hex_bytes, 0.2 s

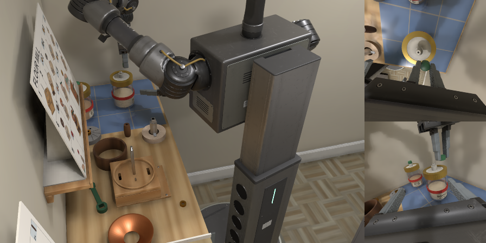R -141 865 1309, -97 12 20, 20 0 98, 110. L -237 822 1402, 0 100 1, -21 -1 98, 23. Base. Camera 1013, 0 63 78, 100 0 0

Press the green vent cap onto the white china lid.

8008008008008008000108BE734800800800800DF9800800800
